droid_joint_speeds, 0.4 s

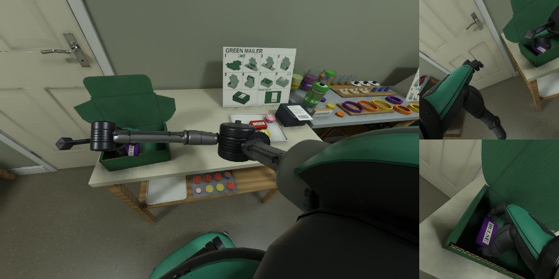R joints 65 10 -73 85 19 -90 81, 553 38 24, 1 -1 -100, 97 -26 2, 79, tips 15 -1 124, 24 94 125, 7 94 125, -10 39 63, -21 39 57. L joints -12 56 34 131 70 -70 11, 433 328 172, 13 -16 -98, -97 19 -17, 96, tips 16 36 106, 21 -130 107, 4 -130 108, -13 -131 105, -31 -125 83. Torso joints 234. Base. Head -30 42. Camera 130 -42 482, 55 -37 -75, -50 -87 7

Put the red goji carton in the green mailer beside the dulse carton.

[0.05, 0.01, 0.07, 0.09, 0.04, -0.12, -0.04, 0.17, 0.000, 0.000, 0.000, 0.000, 0.000, 0.000, 0.000, 0.000, 0.000, 0.000, 0.004, 0.004, -0.001, 0.000, 0.007, 0.00, 0.00, 0.00, 0.00, 0.00, 0.00, 0.00, 0.00, 0.000, 0.000, 0.000, 0.000, 0.000, 0.000, 0.000, 0.000, 0.000, 0.000, 0.000, 0.000, 0.000, 0.000, 0.000, 0.000, 0.000, 0.000, 0.000, 0.00, 0.00]
